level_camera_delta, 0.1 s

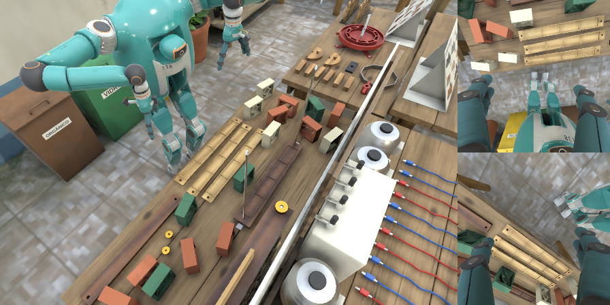R -334 787 759, -1 100 0, -12 0 99, 126, tips 0 -75 146, 12 74 147, -12 74 147. L 3 631 958, 0 100 0, -73 0 -68, 126, tips 0 75 145, 12 -74 147, -12 -74 147. Base. Camera 1049, -2 80 60, 100 3 0

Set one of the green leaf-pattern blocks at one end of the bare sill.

R500500500t500500500i500500500m500500500 L500500500 B502497502
